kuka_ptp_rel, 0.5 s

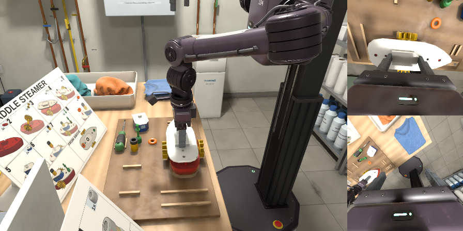R joints 164 28 -130 111 -74 58 -170, 396 -151 437, 0 0 -100, -53 -85 0, 110. L joints 103 59 -118 111 -72 0 141, 429 279 110, 0 0 -100, 1 -100 0, 71. Torso joints 753. Base. Camera 498 950 615, -6 -84 -53, -100 7 0

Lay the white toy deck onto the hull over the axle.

L: PTP_REL {A1 -1.68, A2 0.46, A3 -0.54, A4 0.69, A5 1.49, A6 -1.76, A7 0.13}
L: GRIP(61.4)
